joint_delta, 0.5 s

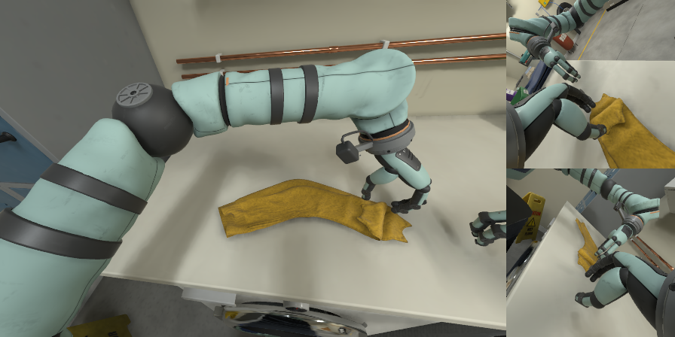R joints 22 81 21 118 148 -88 -11, 439 -284 49, 7 23 -97, 29 92 24, 32, tips 12 17 104, 18 61 105, 3 62 105. L joints 126 28 -81 77 146 -73 -15, 488 -139 58, 5 9 -99, 27 96 10, 35, tips 13 -16 104, 18 -63 105, 4 -63 105. Torso joints 105. Base. Head 15 24. Camera 253 23 330, 70 24 -67, 24 -97 -8

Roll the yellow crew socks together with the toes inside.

R500500501500501500500501t500500500i500500500m500499499 L475443506462476501496501t500500500i500501500m500501500 B500500500 E500500
